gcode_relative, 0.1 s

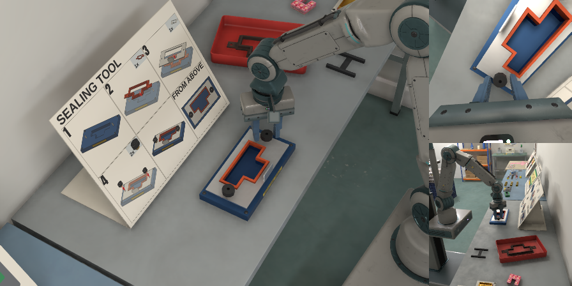R 486 -15 48, -1 0 -100, 68 73 0, 37. Base. Camera -48 834 1194, 41 -50 -76, -80 -60 -3

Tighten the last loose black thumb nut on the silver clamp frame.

G91 G1 X-0.6 Y0.0 Z-0.6 A0.4 B0.0 C2.8 S36.7
